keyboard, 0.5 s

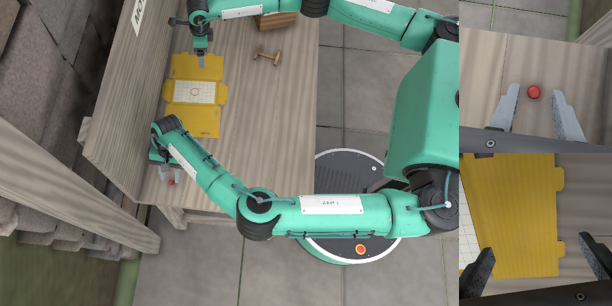R -82 1095 800, 0 100 -3, -4 3 100, 97. L -172 1110 326, -6 91 -42, -99 0 16, 36. Base. Camera 1154, 2 94 35, 100 -2 0

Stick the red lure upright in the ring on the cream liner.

R> a1 f2 w1 e3 L> f23 q1
